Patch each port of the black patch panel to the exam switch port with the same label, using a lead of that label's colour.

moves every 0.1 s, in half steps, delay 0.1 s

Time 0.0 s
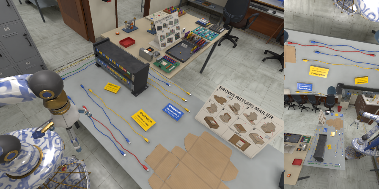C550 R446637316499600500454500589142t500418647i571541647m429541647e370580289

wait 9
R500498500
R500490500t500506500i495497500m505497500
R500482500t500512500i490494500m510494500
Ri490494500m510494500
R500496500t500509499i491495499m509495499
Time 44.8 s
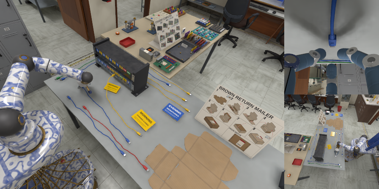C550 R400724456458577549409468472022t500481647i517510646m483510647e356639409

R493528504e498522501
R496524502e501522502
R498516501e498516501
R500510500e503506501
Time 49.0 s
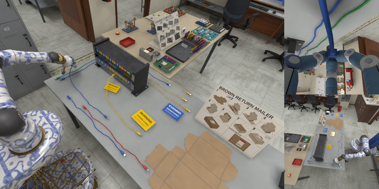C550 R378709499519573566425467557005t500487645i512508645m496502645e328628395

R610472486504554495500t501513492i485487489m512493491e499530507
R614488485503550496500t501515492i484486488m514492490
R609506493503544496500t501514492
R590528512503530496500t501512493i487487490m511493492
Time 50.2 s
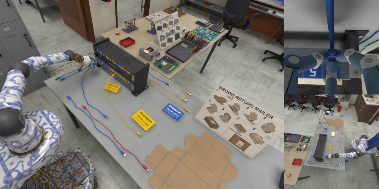C550 R418714506550569552459466585005t500487645i512508645m496502645e346651406

Rt501511494i489488492
Rt501511494
R501498502
R505498504502500499500
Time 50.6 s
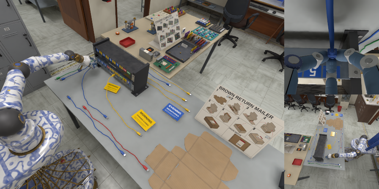C550 R418714506550569552459466585006t500487645i513508645m496502645e345651406

R509498509
R512496514503500501500
R515496515504500503500
R515498515t501511494m505496496
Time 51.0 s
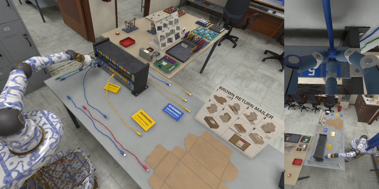C550 R420714508550569553459465584006t500487645i513508645m496502645e348651407

R514498513
R510500511502500499500
R509500509
R508498507t501512494m504497497
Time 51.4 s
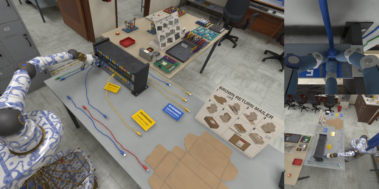C550 R423714511550568554459464584006t500487645i513508645m496502645e352653408

R506500508t501513493i486487490m507496496
Rt501515491i485486488m509495494
Rt501516491i483485487m511494493
Rt501516491m510494493
Rt501515491
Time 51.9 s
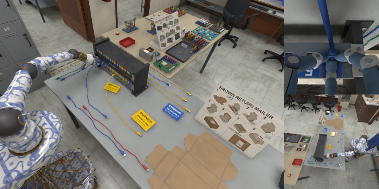C550 R423714511550568554459464584005t500487645i513507645m496501645e354653408

Rt501512494i487489491m507496495
R502500499t500504498i495496497m502499498
R499500498t500499500i501500500m499500500
R498500496i501500500m499501500
R495498496t500498500i501500500m498501500
R491498491
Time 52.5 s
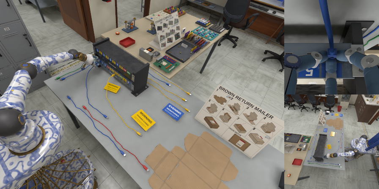C550 R423714511550568554459464584008t500485645i514509646m495502645e353653408

R485500485
R484502483i501500499
R486504487
R492502493
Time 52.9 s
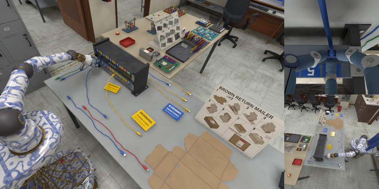C550 R421714508550568554459463584010t500484645i514509645m494503645e349652407

Ri500500501m497502500
Rt500501501i498499501m496502501
Rt500500501i499500501m492505501
Rt500499502i500500501m500501502
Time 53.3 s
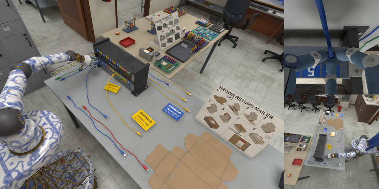C550 R420714508550568554459464584012t500484645i515509645m492504645e347651406

Rt500503501i498498501m503499501
Ri497498501m503499501
Rt500505500m505498500
Rt500501500i495498500m505497500
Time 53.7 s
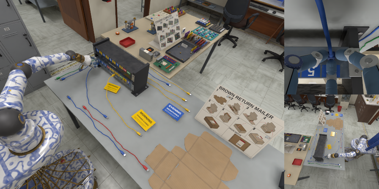C550 R420714508550568554459464584010t500486647i513507647m491505647e347651406

Ri495497500
R500500500t500501499i499499499m501499499
Rt500508497i493496496m508496495
hold
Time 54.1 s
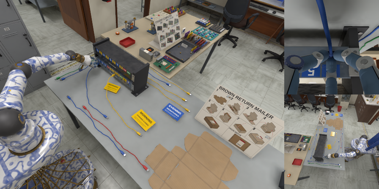C550 R419714508550568554459464584006t500486647i511506648m493503648e347651406

R504500503i493497496
R506500508m507496496
R511502512
R514502518
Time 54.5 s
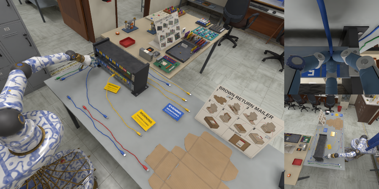C550 R420714508550568554459464584002t500489647i510505646m495503646e348652407

R516504518m506497497
R515504517t500507497
R512506514t500507497i493498497m506497497
R512506514
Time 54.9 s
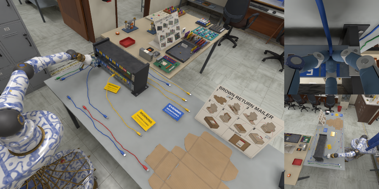C550 R421713509550568553460464584003t500487647i510504646m496501646e350653407

hold
hold
R507506510t500504499i496499499m503499499
R502504504t500501500i499500500m500501500
R492502493t500499500i501501500m499501500
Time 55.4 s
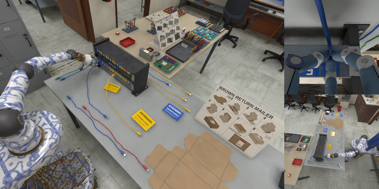C550 R421713509550568553460464584003t500487647i510503646m496501646e350653407

R481498481t500498500i502501500m498501500
R470488468500494500500t500497500i503501500
R463474460498486501500t500495500i505503500m494503500
R462462452499478503500t500495500i505504501m490506501
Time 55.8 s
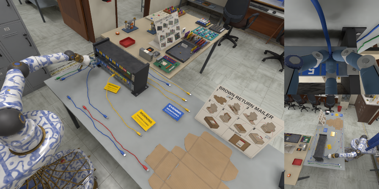C550 R417713505549568555458464583006t500485647i512504646m494502646e343648405

R461456446499472503500t500497500i504504501m490506501
R470466434496470500500m493505501e484404470
R483478428494468501500i501502500e467460472
R496490414495462503500e464492478
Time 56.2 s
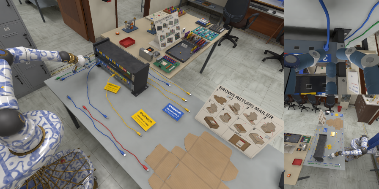C550 R408705494537569562443464574020t500481647i516508646m485508647e338625399

R510500393496454502500e478502489
R519506382497452499500e498506501
R523510380497452499500e521508514
R522514378496452502500e542508525
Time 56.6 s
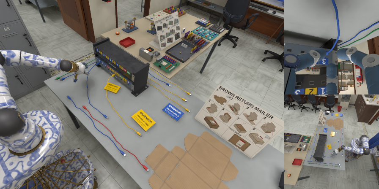C550 R409704472516571568423466554022t500481647i516509646m484509647e333624396

R525516374495450503500e561514536
R523516371494448501500e578522541
R523516371496448500500e589530541
R525516370496448500500e604528538
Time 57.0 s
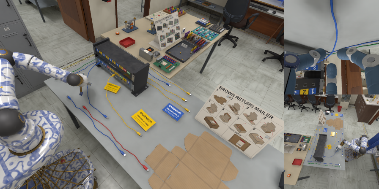C550 R412707445492573568409467524022t500481647i517509646m484509647e344627403

R525516372494450501500e627496526
R523520380494450501500e637472512
R520526392496452500500e629470500
R516534422496458500500e605486495
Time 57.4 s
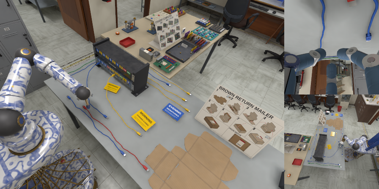C550 R416711417469575559406468491022t500481647i517509646m484509647e369626408

R509544452496464500500e572514499
R505542475496474500500
R502532490496484500500
R501518497497492499500
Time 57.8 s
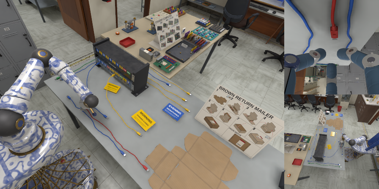C550 R418720406455576548411468467022t500481647i517509646m484509647e385628408

hold
hold
R500502500
R497508504500498500500
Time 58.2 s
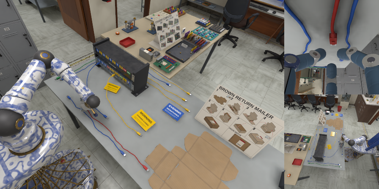C550 R418722405454576545412468464022t500481647i517509646m484509647e386630408

R492516506500496500500
R490524507500496500500
R490528507497496499500
R494526505
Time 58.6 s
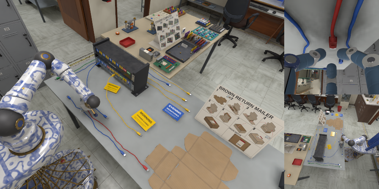C550 R416726406453576544413468462022t500481647i517509646m484509647e386632409

R498524501500498500500e500522504
R499518498
R500510500
hold
